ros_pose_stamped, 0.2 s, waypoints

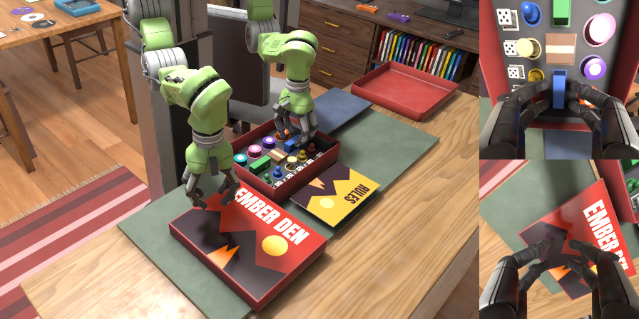R 474 -326 927, 0 0 -100, 51 86 1, 29, tips 18 -23 147, 18 23 147, -18 22 147, -18 -22 146. L 410 34 869, 5 -1 -100, -100 1 -5, 33, tips 18 25 146, 18 -24 147, -18 -24 147, -18 24 147. Base. Camera 969 -731 1546, -55 54 -63, 70 71 0
right_pose: {position: {x: 0.4742, y: -0.3263, z: 0.9271}, orientation: {x: 0.262, y: 0.965, z: 0.003, w: 0.000}}
right_gripper: {position: 0.0290}
right_thumb: {thumb_x: 0.0184, thumb_y: -0.0225, thumb_z: 0.1468}
right_index: {index_x: 0.0184, index_y: 0.0225, index_z: 0.1468}
right_middle: {middle_x: -0.0184, middle_y: 0.0218, middle_z: 0.1468}
right_ring: {ring_x: -0.0184, ring_y: -0.0221, ring_z: 0.1463}
left_pose: {position: {x: 0.4105, y: 0.0342, z: 0.8688}, orientation: {x: -0.705, y: 0.709, z: -0.019, w: 0.015}}
left_gripper: {position: 0.0327}
left_thumb: {thumb_x: 0.0185, thumb_y: 0.0246, thumb_z: 0.1464}
left_index: {index_x: 0.0184, index_y: -0.0241, index_z: 0.1465}
left_middle: {middle_x: -0.0184, middle_y: -0.0245, middle_z: 0.1467}
left_ring: {ring_x: -0.0184, ring_y: 0.0244, ring_z: 0.1467}
base: {forward: 0.0000, left: 0.0000, turn_left: 0.000}

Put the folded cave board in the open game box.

right_gripper: {position: 0.0294}
right_thumb: {thumb_x: 0.0184, thumb_y: -0.0227, thumb_z: 0.1469}
right_index: {index_x: 0.0184, index_y: 0.0231, index_z: 0.1464}
right_middle: {middle_x: -0.0184, middle_y: 0.0215, middle_z: 0.1467}
right_ring: {ring_x: -0.0184, ring_y: -0.0222, ring_z: 0.1463}
left_pose: {position: {x: 0.4101, y: 0.0340, z: 0.8841}, orientation: {x: -0.705, y: 0.709, z: -0.019, w: 0.015}}
left_gripper: {position: 0.0335}
left_thumb: {thumb_x: 0.0185, thumb_y: 0.0242, thumb_z: 0.1463}
left_index: {index_x: 0.0184, index_y: -0.0241, index_z: 0.1464}
left_middle: {middle_x: -0.0184, middle_y: -0.0244, middle_z: 0.1468}
left_ring: {ring_x: -0.0184, ring_y: 0.0247, ring_z: 0.1468}
base: {forward: 0.0001, left: 0.0000, turn_left: 0.000}
